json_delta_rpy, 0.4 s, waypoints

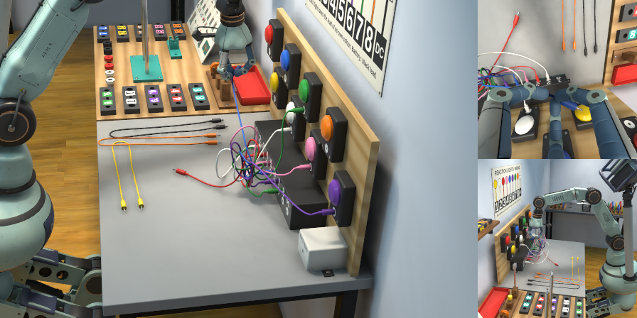R 529 136 242, 8 9 -99, 63 77 12, 10, tips 0 -23 133, 7 1 136, -8 1 135. Base. Camera 202 -1495 988, 18 84 -52, 98 -19 4

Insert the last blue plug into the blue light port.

{"arm": {"position": {"x": 18.1, "y": 13.7, "z": 1.7}, "rotation": {"roll": 0.7, "pitch": -0.3, "yaw": -8.3}, "grip": 0.00, "thumb": {"thumb_x": 0.0, "thumb_y": 0.2, "thumb_z": -0.8}, "index": {"index_x": -10.7, "index_y": -1.1, "index_z": -6.3}, "middle": {"middle_x": 11.2, "middle_y": -1.4, "middle_z": -6.6}}}
